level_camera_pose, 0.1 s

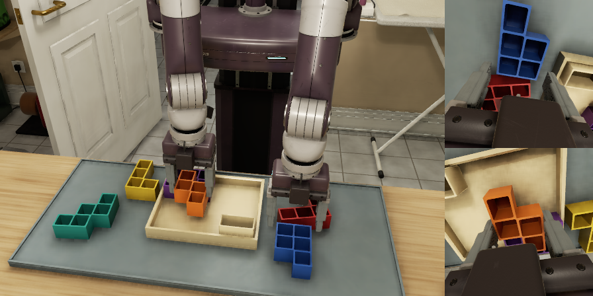R -67 574 686, -1 100 1, -99 -1 16, 66. L 132 577 591, 0 100 0, -99 0 16, 78. Base. Camera 650, 0 57 82, 100 1 0
R483644422499600501401499516066 L533644398500600500401500516078 B500500500

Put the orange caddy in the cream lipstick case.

R483647422499600501401499516056
